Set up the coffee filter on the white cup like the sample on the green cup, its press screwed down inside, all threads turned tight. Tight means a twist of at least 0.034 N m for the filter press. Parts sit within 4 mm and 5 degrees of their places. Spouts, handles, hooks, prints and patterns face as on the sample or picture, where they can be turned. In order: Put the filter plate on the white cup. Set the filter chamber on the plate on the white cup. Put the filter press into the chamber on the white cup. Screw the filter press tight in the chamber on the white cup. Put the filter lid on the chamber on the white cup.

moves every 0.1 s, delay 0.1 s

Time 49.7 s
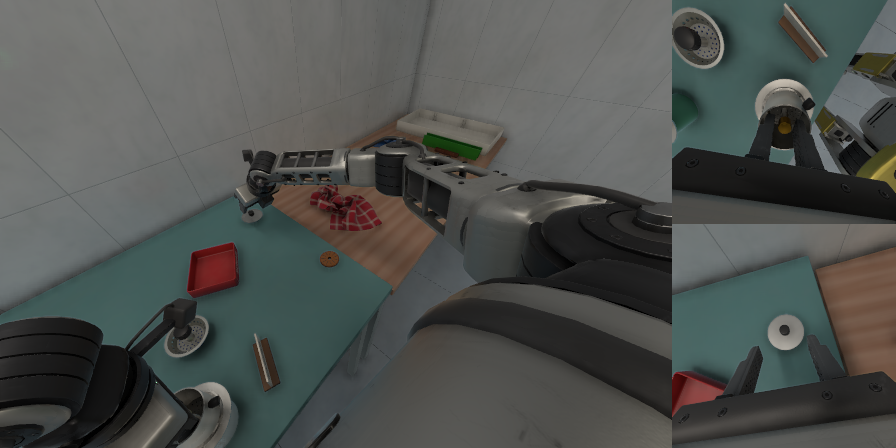C544 R435608382455580540567500575058e527550337 L449598258500600499591500459025e388520226

L500500500500445501500
L500500500500444500500
L500501500500444500500e498503498
L500501500500444501500
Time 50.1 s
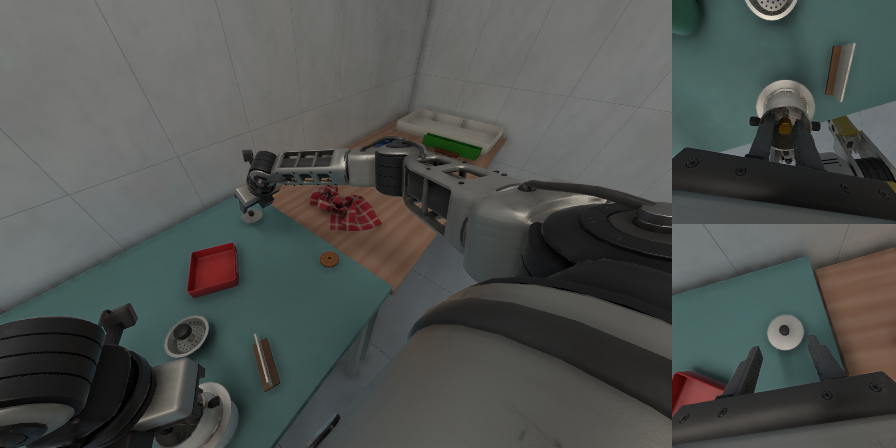C544 R435608382455580540567500575058e527550337 L449598258500600499592500539025e388523226

L500500500500444501500
L500500500500444500500
L500500500501444500500e499504498
L500500500500448501500
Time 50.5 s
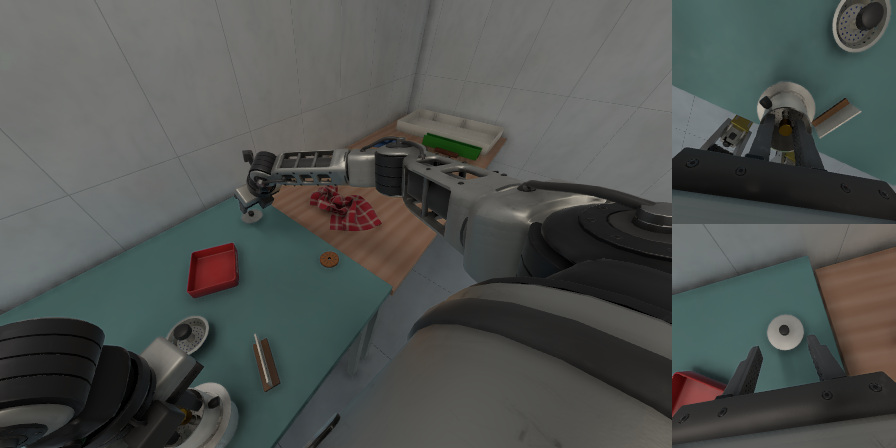C544 R435608382455580540567500575058e527550337 L449598258500600499523501597025e387525225

L500500500500468500500
L500500500500488500500
L500500500
hold
